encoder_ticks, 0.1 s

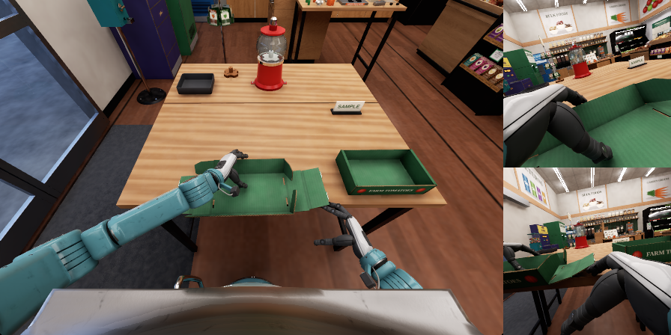R joints -36 35 -8 112 -3 10 78, 314 -216 864, 42 73 -54, 91 -30 29, 96, tips 15 -12 123, 21 101 126, 4 106 126. L joints 30 29 -60 102 -5 -41 83, 491 27 890, 25 -51 -82, -96 0 -29, 95, tips 19 4 124, 22 -106 124, 4 -106 125. Torso joints 376. Base. Head 0 54. Camera 118 0 1423, 59 0 -81, 0 -100 0
1642,2441,1962,3320,2015,2167,2940,96,15,-12,123,21,101,126,4,106,126,2393,2378,1363,3208,1989,1584,2996,95,19,4,124,22,-106,124,4,-106,125,376,0,0,2048,2048,2661

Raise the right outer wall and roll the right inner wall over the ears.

1626,2420,1980,3391,2000,2125,2912,96,16,-11,123,21,108,123,4,106,126,2378,2369,1369,3186,1957,1602,3004,96,9,6,123,22,-106,124,4,-106,125,376,0,0,2048,2048,2661
